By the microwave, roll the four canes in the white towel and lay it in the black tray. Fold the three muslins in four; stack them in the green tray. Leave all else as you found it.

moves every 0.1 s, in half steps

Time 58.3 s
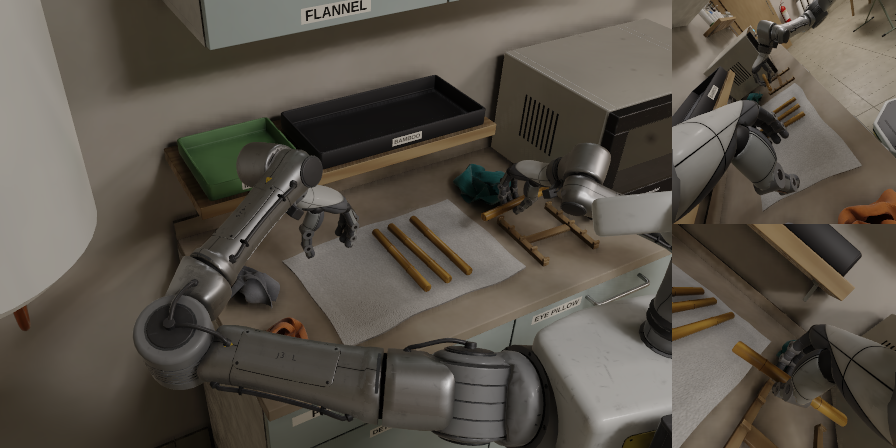C537 R599728569487598517442478578016t516535634i525567635m507567635r489566631e693712496 L496702500500600500415500447060t512487634i525411635m506411635r489411631e447669408

R463500478498470499500t501519494
R459500476498468499500t501519494e489478513
R457500476498466499500t501519493
R457500476498466499500t501519493
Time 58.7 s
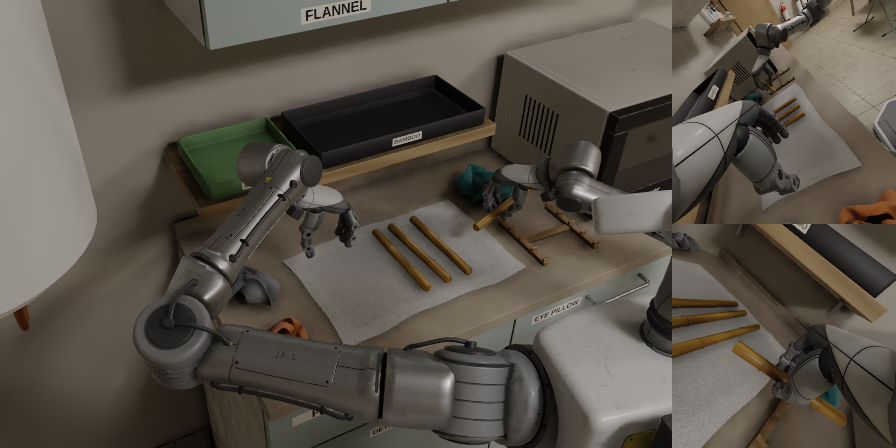C537 R590729564484598513425480563016t516535634i525567635m507567635r489566631e691708499 L496702500500600500415500447060t512487634i525411635m506411635r489411631e447669408

R455500475499464497500t501519493
R452502472499464497500t501519493
R452502472499462497500t501519493
R452500474499462497500t501519494
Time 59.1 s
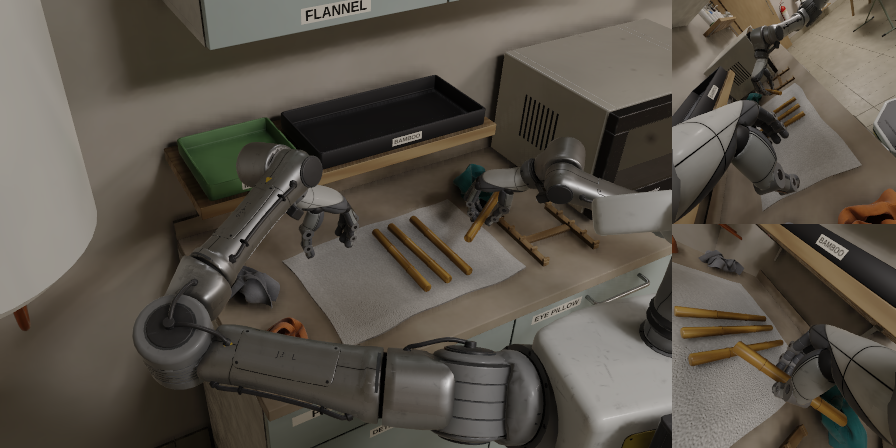C537 R581730559484598508412482545016t516535634i525567635m507567635r489566631e685704502 L496702500500600500415500447060t512487634i525411635m506411635r489411631e447669408

R452500474499462497500t501519494
R452500474499462497500t500519494
R452502472499462497500t500519493
R452502472499462497500t500519493
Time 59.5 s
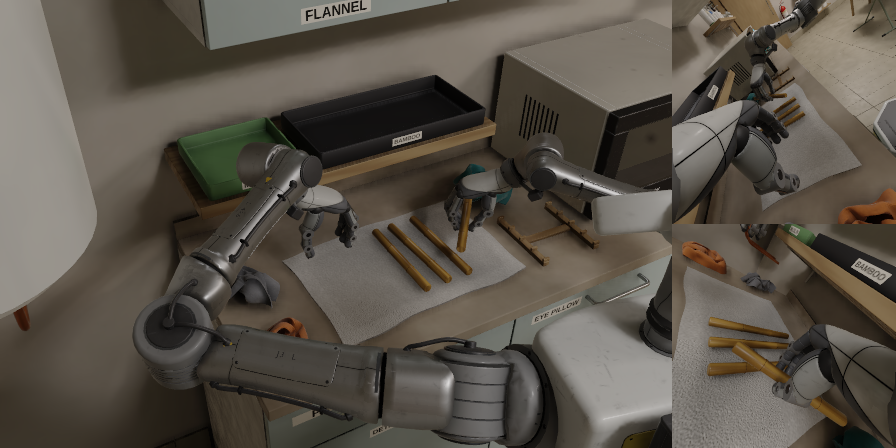C537 R569731553485599503402484515016t516535634i525567635m507567635r489566631e676701506 L496702500500600500415500447060t512487634i525411635m506411635r489411631e447669408

R454500475499464497500t500519493m499497499
R454500475499464496500t500519493
R455502475501466496500t500519493
R457500476501466498500t500519493
